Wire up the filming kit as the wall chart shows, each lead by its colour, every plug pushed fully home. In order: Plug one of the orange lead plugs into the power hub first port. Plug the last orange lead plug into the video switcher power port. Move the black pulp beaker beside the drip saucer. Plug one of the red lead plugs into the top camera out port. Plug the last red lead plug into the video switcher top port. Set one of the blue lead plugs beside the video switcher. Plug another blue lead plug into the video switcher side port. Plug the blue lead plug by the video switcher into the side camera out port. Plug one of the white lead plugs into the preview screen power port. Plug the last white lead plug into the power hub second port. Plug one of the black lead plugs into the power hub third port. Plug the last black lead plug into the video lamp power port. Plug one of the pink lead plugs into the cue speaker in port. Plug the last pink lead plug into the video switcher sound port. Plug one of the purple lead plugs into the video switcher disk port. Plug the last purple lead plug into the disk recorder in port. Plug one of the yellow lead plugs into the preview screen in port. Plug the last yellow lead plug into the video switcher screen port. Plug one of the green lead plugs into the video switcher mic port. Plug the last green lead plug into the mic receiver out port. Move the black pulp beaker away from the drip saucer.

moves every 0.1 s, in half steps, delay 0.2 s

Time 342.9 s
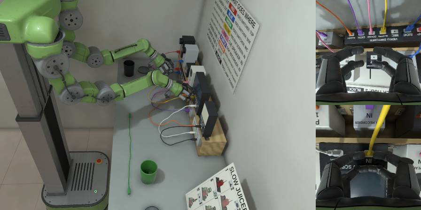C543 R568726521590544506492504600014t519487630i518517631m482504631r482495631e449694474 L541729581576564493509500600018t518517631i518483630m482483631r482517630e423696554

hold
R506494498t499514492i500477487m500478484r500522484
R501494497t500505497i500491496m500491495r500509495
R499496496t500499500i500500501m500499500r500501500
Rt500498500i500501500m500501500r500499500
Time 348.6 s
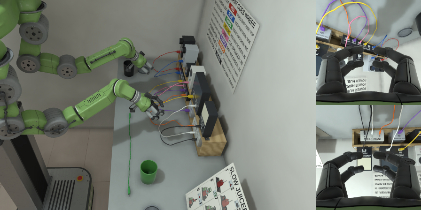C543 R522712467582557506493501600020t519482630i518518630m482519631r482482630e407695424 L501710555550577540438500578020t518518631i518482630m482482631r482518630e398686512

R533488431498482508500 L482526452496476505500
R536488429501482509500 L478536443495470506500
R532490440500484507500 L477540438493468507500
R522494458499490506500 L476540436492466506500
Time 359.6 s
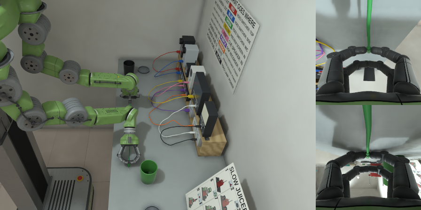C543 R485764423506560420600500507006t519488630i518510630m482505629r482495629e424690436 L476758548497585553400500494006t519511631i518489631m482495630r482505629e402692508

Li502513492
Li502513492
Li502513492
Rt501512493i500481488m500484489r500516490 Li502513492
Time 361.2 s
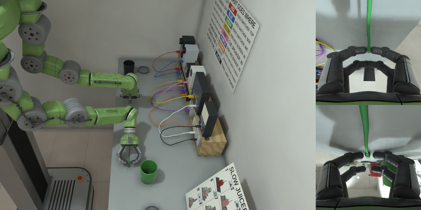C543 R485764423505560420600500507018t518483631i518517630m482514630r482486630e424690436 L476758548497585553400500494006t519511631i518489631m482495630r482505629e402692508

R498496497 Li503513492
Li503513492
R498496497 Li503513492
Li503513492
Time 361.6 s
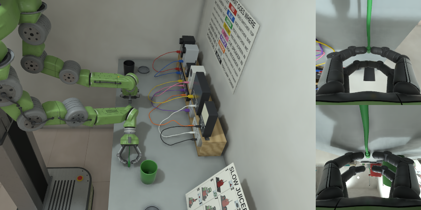C543 R485764423506560420600500507016t518484631i518516630m482515630r482485630e424690436 L476758548497585553400500494006t519511631i518489631m482495630r482505629e402692508

R498500494 Li503513492
R498502494499500498500t500502500i500498500m500498500r500502500 Li503513492
R497504495t500505500i500495500m500496500r500504500 Li503513492
Rm500496500r500504500 Li503513492
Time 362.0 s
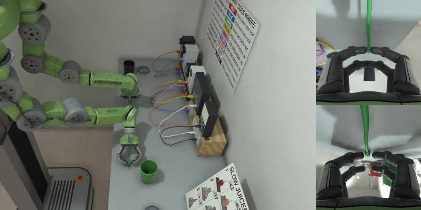C543 R485764423506560420600500507016t518484631i518516630m482515630r482485630e424690435 L476758548497585553400500494006t519511631i518489631m482495630r482505629e402692508

R499500498t500504500i500495500m500496500r500504500 Li503513492
Rt500499500i500501500m500496500r500504500 Li503513492
Ri500501500m500496501r500504501 Li503514492
Rm500496501r500505501 Li503514492
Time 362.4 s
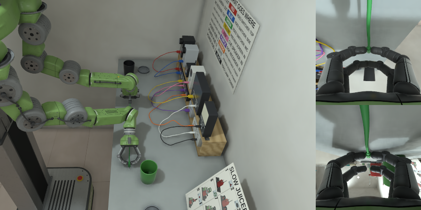C543 R485764422506560420600500507008t518488631i518513631m482511630r482489630e424691435 L476758548497585553400500494006t519511631i518489631m482495630r482505629e402692508

Rm500495500r500505500 Li503513491
Rt500506497i500492496m500493495r500507495 Li503513491
Rt500512492i500483489m500484487r500515487 Li503513491
Rt500517489i500476483m500478481r500522481 Li503513492
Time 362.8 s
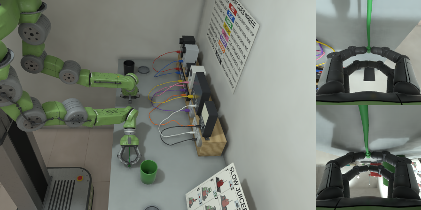C543 R485764422506560420600500507010t518487631i518513630m482507631r482493631e424691435 L476758548497585553400500494006t519511631i518489631m482495630r482505629e402692508

Rt501513492i500481487m500482486r500518486 Li503513492
Rt501508495i500486492m500488491r500512491 Li503513492
Rt500506496i500489494m500491494r500509494 Li503513492
R497498499t500507496i500487493m500489493r500511493 L499496498500502500500i503513492
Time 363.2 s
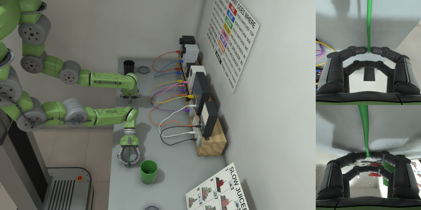C543 R485764422506560420600500507006t518489630i518512630m482506629r482494629e424691435 L476758548497585553400500494006t519511631i518489630m482495630r482505629e402692508

R497486502t500506496i500489494m500491494r500509494 L501490494500504500500i503512492m500509494r500491495
R496468505503496501500t500505497i500491495m500493495r500507495 L503482491500508500500t500494497i504512493m500509495
R496442508504490499500 L508468483498516501500i504511493m500508495r500492496
R495420511504482499500m500492495r500508495e453502477 L509454474497524499500i504511493
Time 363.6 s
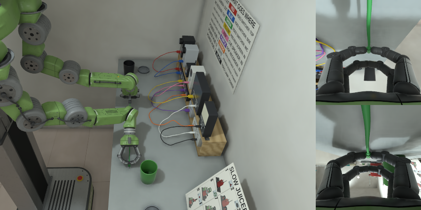C543 R485763423506560420600500507006t519489630i518512630m482506629r482494629e424690435 L476758548498585553400500495006t519511631i518489630m482495630r482505629e402692508

R495406511503474501500t500507496i500489494m500490494r500510494 L513444469497530499500i504511493e481498494
R495400511503468501500i500487493m500489493r500511493 L513440467498534501500i504511494r500493496
R497402509501464502500t500509494i500485491m500487491r500513491 L516440467498534501500i504510494
R498408508501464502500t500510494i500484490m500486490r500514490 L518438466497534499500i504511493m500509495r500492495
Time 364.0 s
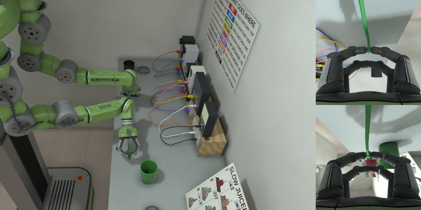C543 R485748425516563424598499520006t518489630i518512630m482506629r482494629e413690430 L479749543506586551401500512006t519511631i518489630m482495630r482505629e398690507

R498416508500464500500t500511493i500482489m500484489r500516489 L518438466498534501500t499492496i504513492m500511494r500490494
R497420507498466501500 L517438464497534502500t499491495i504515491m500512492r500488493
R498434504498472501500t500513492i500481488m500483488r500517488 L517438464497534502500t500490494i504517489m500514491r500487491
R498450504500478500500 L517438464498534501500t500489493i504518487m500516489r500485490
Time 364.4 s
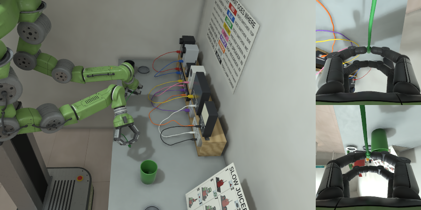C543 R485727428537565433588499548006t518489630i518511630m482506629r482494629e400689422 L484735535520586546408500540006t518511631i518489631m482495630r482506629e395688506

R497466502499484498500t500511494i500483490m500485491r500515491 L517438464498532501500t500487492i503520486m500517488r500483489
R498480501499492498500t500507496i500489494m500491495r500510495 L515440465497532502500i503520486e509492499
Rt500505497i500490495m500492496r500508496e500504500 L516440467497532502500i503520486e513496498
R499496498 L516444470498530501500t501488492i503520486
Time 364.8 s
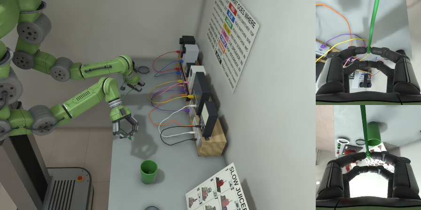C543 R485718429546565439580500560006t518489630i518512630m482506629r482494629e396688420 L488723528528587540419500558006t518511631i518489630m482495630r482505629e394685505

L514452474498526501500i503520486
R497500499 L507466478498520501500t501490493i503517488m500514490r500486490
L504476485498512501500t500493496i504512493m500509494r500491495
R497498499500498500500 L500484490500506500500t500495497i504510494m500507496r500493496
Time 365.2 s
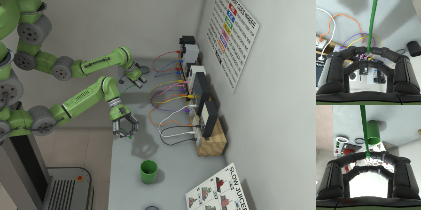C543 R486717429547564440579500561006t518489630i518511630m482506630r482494630e396689420 L492711521536588531435500576006t518511631i518489630m482495630r482505629e397683505

L499492496500504500500i504510494
Li504510494
Lt500494497i504510494
Li504510494
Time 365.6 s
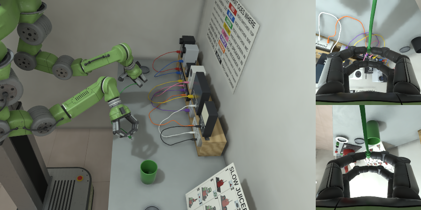C543 R485717429547564440579500562006t518489630i518511630m482506630r482494630e396689420 L492708519537588529439500579006t518512631i518489631m482494630r482505629e398682505

Li504510494
Li504510494 B503505500
Li504510494 B509514500
R499500503 Li504510494 B516525500
Li504510494 B521533501
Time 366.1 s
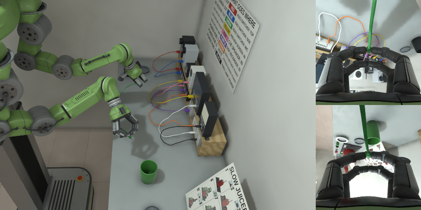C543 R486717429548564440579499562006t518489630i518511630m482506630r482494630e396689420 L492708520537588529439500579006t518512631i518489631m482494630r482505629e398682505

Li504510494 B526541501
Li504510494 B530548501
Li504510494 B533553501
Li504510494 B535555501
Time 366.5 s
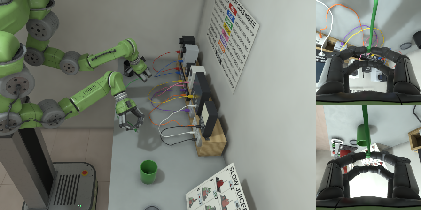C543 R493717443548564440578499562006t518489630i518511630m482506630r482494630e404689434 L500708534537588529439500579006t518512631i518489631m482494630r482505629e405682519

Li504510494 B536557501
Li504510494 B536557501
Li504510494 B535555501
Li504510494 B532551501
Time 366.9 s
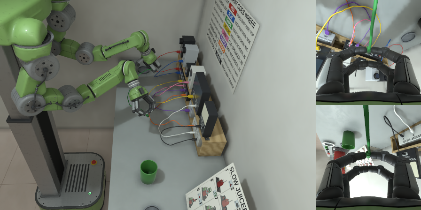C543 R506717468548564440578500562006t518489630i518511630m482506630r482494630e417689458 L513709559537588529438500579006t518512631i518489631m482494630r482505629e418682543

Li504510494 B529547501
Li504510494 B525540501
Li504510494 B520532501
Li504510494 B514523501
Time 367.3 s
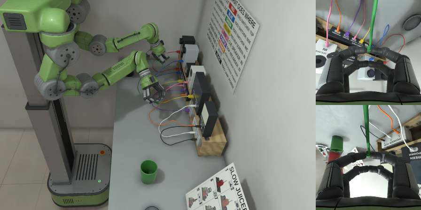C543 R519717492548564440578500562006t518489630i518511630m482506630r482494630e429689482 L525709583537588529438500579006t518512631i518489631m482494630r482505629e430682567

Li504510494 B509513500
Li504510494
Li504510494
Li504510494
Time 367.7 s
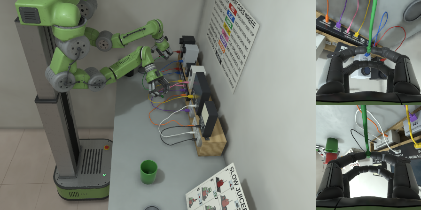C543 R525717504548564440578500562006t518489630i518511630m482506630r482494630e434689492 L531709594537589529438500579006t518512631i518489631m482494630r482505629e436682578

Li504510494
Li504510494
Li504510494
Li504510494
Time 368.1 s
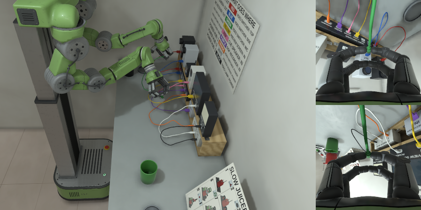C543 R524717502548564440578499562006t518489630i518511630m482506630r482494630e435689492 L530708593537588529438500579006t518512631i518489631m482494630r482505629e436682578

Li504510494
Li504510494
Li504510494
Li504510494
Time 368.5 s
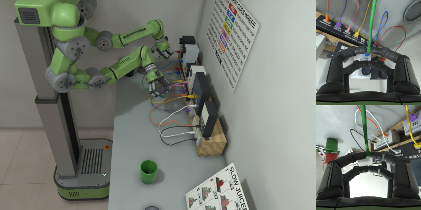C543 R525717503548564440578500562006t518489630i518511630m482506630r482494630e435689493 L531709594537588529438500579006t518512631i518489631m482494630r482505629e436682578

Li504510494
Li504510494
R497502507500496500500 L506504501498502497500i504510494
R497506517501492502500 L516510501497504492500i504510494
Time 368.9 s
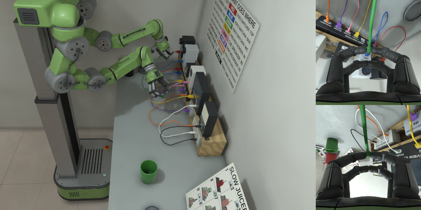C543 R524717503548564440578500562006t518489630i518511630m482506630r482494630e435689493 L530708593537588529438500579006t518512631i518489631m482494630r482505629e436682578

R496514534504484502500 L528520505494508487500i504510494
R496520551505476504500 L540528509489514481500i504510494
R495528564505470504500 L540534516484518477500t500493496i504511493m500509494r500491495
R495530571506466505500i500489494 L531536525483520475500t500491495i504513492m500511493r500489494
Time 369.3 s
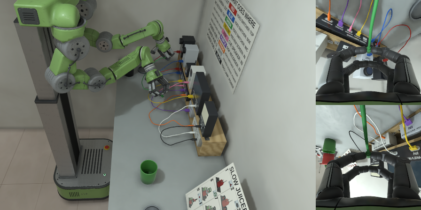C543 R524718507551565444574500567006t518489630i518511630m482506630r482494630e434689493 L534711594542587526441505580006t518512631i518489631m482494630r482505629e436684578

R494530577505464507500t501507497i500487493m500490494r500510494 L517534532480522475500t500490494i504515490m500513491r500488492
R494530577505464507500t501509495i500485491m500488492r500512492 L502528538480524475500t500489493i504517489m500515490r500486491
R493530575505462507500t500510494i500484490m500486491r500514491 L487528541481524476500t500488492i503519487m500517488r500484489
R493532575505462507500t500511493i500482488m500484489r500516489 L478534539481522476500t500487492i503520487
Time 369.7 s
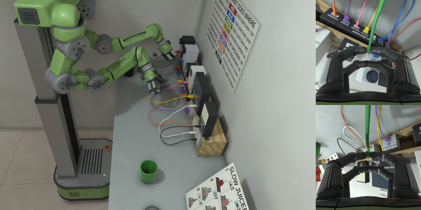C543 R524725522559569459556500583006t518489631i518511630m482506630r482494630e433691493 L542718598558581508455524586006t518511631i518489630m482495630r482505629e433690582

R493530575505464507500t500513492i500481487m500483488r500517488 L479548534479520476500t500488493i503519488m500516489
R494530572503466508500 L484564526480518475500t500489493i504517489m500514490r500486491
R494528562503470508500 L489584515482514474500t501493496i504512493m500509495r500492495
R496522551503474505500 L497596502484510472500i504512493
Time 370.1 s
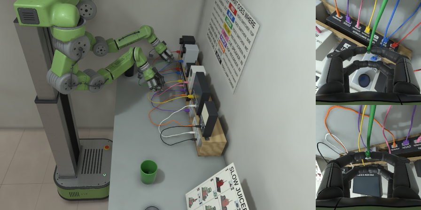C543 R523732539564573477533500594006t519489631i518511630m482506630r482494630e432693495 L539726606570570486475542587006t518511631i518489631m482495630r482505629e425696584

R496514534502482503500 L512600497484506477500t501490494i500514492m500512493r500489493
R496508519502488503500t499511493i500482488m500484490r500516490 L528592495488504482500t500489493i500516490m500514491r500486492
R498504508t499508495i500486491m500488493r500512493 L539572497492502488500t500488492i500518489m500516489r500485490
R498500501t500505497i501490494m500492496r500508496 L545552498t500487491i500520487m500517488r500483489
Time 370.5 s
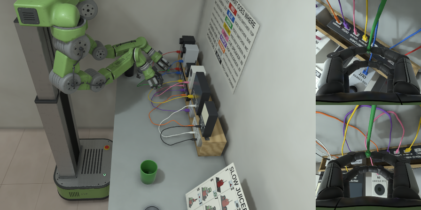C543 R522737551564576490514500599006t519489631i518511630m482506630r482494630e434694497 L541747607580552471492558581006t519511631i518489631m482495630r482505629e425705587

L538530498501500497500t500486491m500518487r500483488
L524516496
L509506496t500487491m500517488r500484489
L502500496t500491494i500514492m500512493r500489493
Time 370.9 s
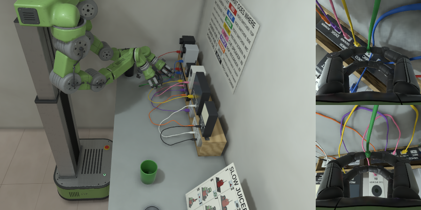C543 R522738552564577492513500599006t518489631i518511630m482506630r482494630e434694497 L549757608582548469495560580006t519511631i518489631m482495630r482505629e432707590

Lt500493496i500511494m500509495r500492496
hold
Lm500509495
hold
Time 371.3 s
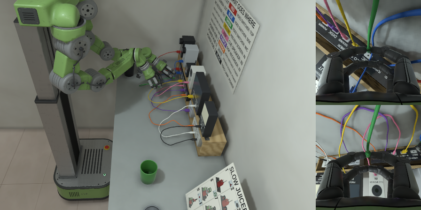C543 R522737552564577492513500599006t519489631i518511630m482506630r482494630e434694497 L550758607582548470495560580006t519511631i518489631m482495630r482505630e433706591

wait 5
L501498497
Ri501491494
Ri501491494
Ri501491494
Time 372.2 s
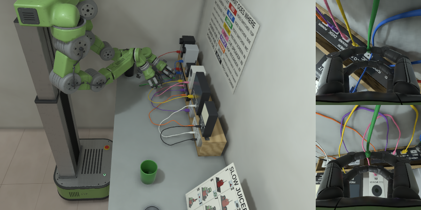C543 R522737552564577492513500599006t519489631i518511630m482506630r482494630e434694497 L550758607582548470495560580006t519511631i518489631m482495630r482505630e433706591

Ri501491495 L499496498t499491495i500514493m500512493r500489494
Ri501490495 L506494501499502498500t499490494i500515492m500513492r500488493
Ri501490495 L512490504499504498500
Ri501490494 L522488507501506497500i500515491
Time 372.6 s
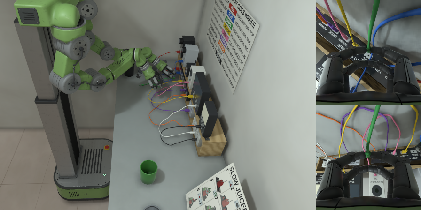C543 R522737552564577492513500599006t519489631i518511630m482506630r482494630e434694497 L551758607582547469495560580006t518511631i518489631m482495630r482505630e434706591

Ri502490494 L523490506501504497500
Ri502491494 L519492504
Ri502491494 L510496500
Ri502491494 Lt501488493i500517489m500515490r500485491
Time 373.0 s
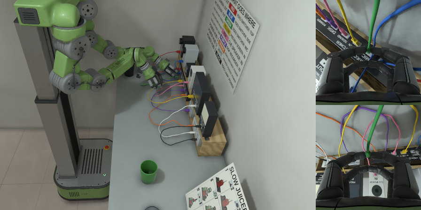C543 R522737552564577492513500599006t519489631i518511630m482506630r482494630e434694497 L555756609582546467499560580006t518511631i518489631m482495630r482505630e438705593

Ri502491495 Lt501486491i500520486m500518487r500483488
Ri502491495 Lt500485490i500522485m500519486r500482487
Ri502490495 Lt500486490i500521486m500518487r500483488
Ri502490495 Lt500486491m500518488
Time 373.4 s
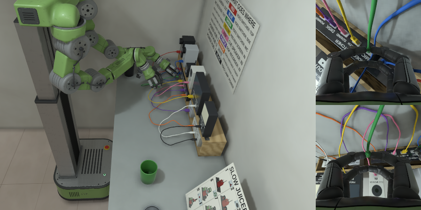C543 R522737552564577492513500599006t519489631i518511630m482506630r482494630e434694497 L556756609582546467499560580006t519511631i518489631m482495630r482505630e439705594

Ri502490495 Lt500485490i500522485m500519486r500482487
Ri502491494 L501498497
Ri502491494 L503498498
Ri502491494 L506498498
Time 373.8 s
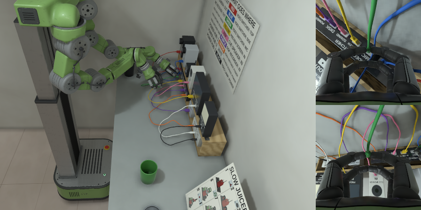C543 R522737552564577492513500599006t519489631i518511630m482506630r482494630e434694497 L556756609582546467498560580006t519511631i518489631m482495630r482505630e439705594

Ri502491495 L507498500
Ri502491495 L509498499
Ri502491495 L511498498
Ri502491495 L511498498
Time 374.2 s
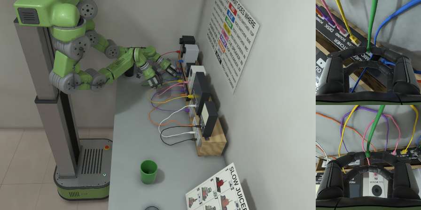C543 R522737552564577492513500599006t519489631i518511630m482506630r482494630e434694497 L557756609582546467498560580006t518511631i518489631m482495630r482505630e440705594

Ri502491495 L510498500m500520486r500481487
Ri502491495 L512498499t500483488i500525482m500522484r500479484
Ri502491495 L511498498500496493500t500481486i500527479m500524481r500477481
Ri502491495 L508496497500490483500t500480485i500528478m500525479r500475480
